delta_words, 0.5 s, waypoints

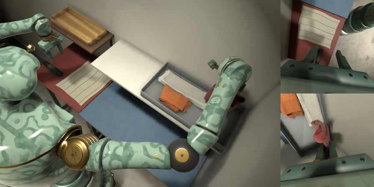R 377 652 439, 35 90 27, 54 -43 72, 13. L -427 891 806, 12 99 -9, -55 -1 -84, 60. Base. Camera 1960, 4 84 54, 100 -5 0

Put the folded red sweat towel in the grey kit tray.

R right 52 down 47 away 7 tipaway 4 cw 1 tipright 3 close 5 L right 0 B500500500
